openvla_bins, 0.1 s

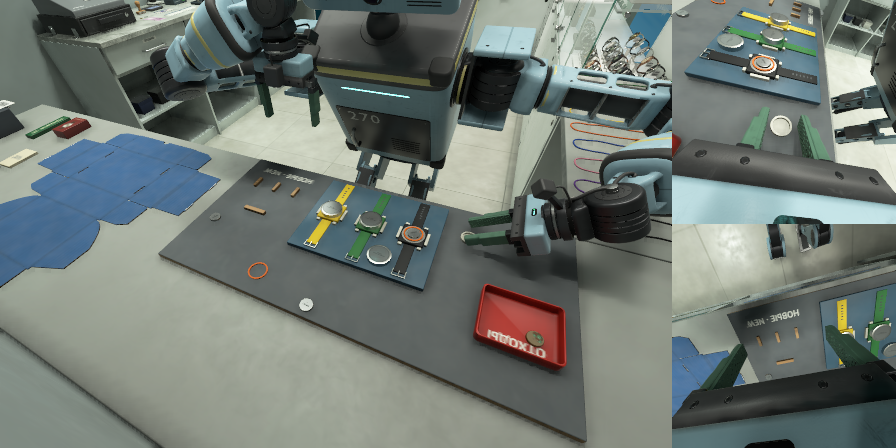R -98 -239 680, 5 70 71, 89 29 -35, 110. L 269 14 604, -73 14 67, 43 -66 62, 41. Base. Camera 493, -5 -70 -71

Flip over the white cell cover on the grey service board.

128 128 128 128 128 128 255 128 130 130 128 128 128 95 128 128 128
